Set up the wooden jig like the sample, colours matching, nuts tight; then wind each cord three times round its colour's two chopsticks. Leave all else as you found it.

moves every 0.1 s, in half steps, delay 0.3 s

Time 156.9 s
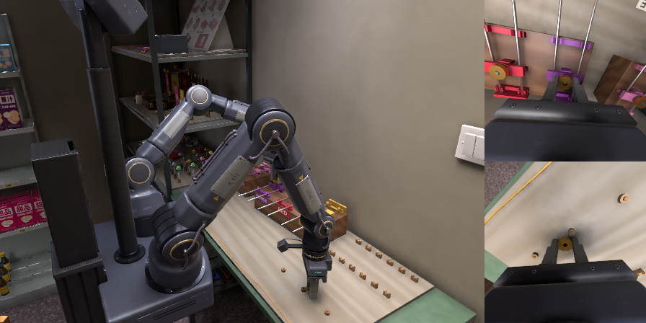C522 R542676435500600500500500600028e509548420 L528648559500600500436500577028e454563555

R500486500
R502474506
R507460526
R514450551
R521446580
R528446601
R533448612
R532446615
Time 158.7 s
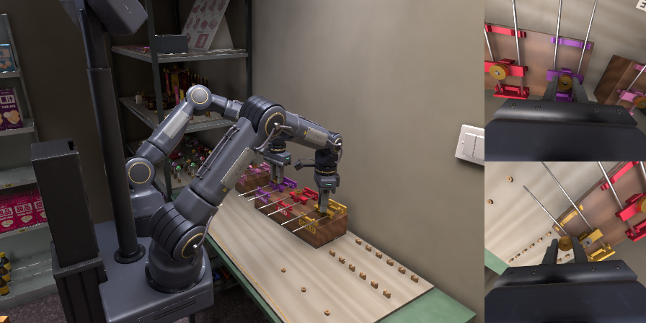C522 R561641500500600500500500600028e508555452 L528648559500600500436500577028e454563555

R502522506
R500518500
R499510498
hold
hold
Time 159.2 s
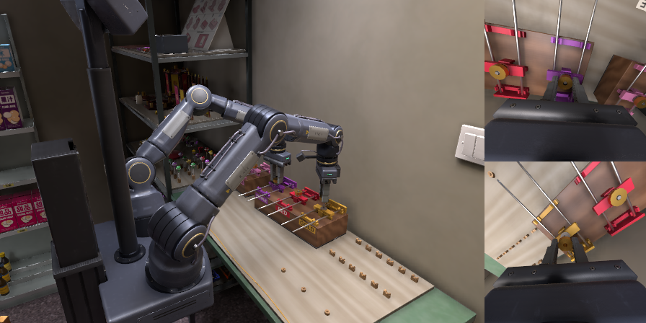C522 R564642508500600500500500600028e509559457 L528648559500600500436500577028e454563555

hold
hold
hold
R498498497
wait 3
R499500498499500498500
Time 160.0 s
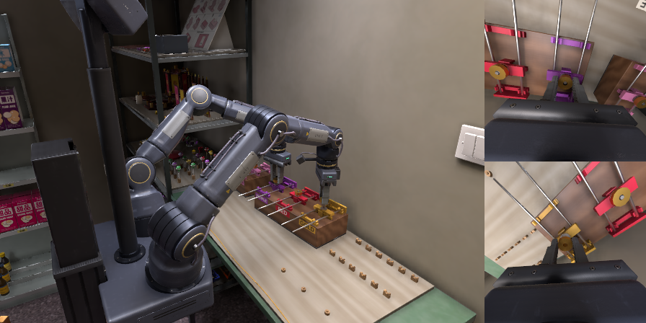C522 R564643508500600500500500600028e509559456 L528648559500600500436500577028e454563555

R499502498
R500504500
R502506499
R502508499
R499512498
R499516498
R499518498
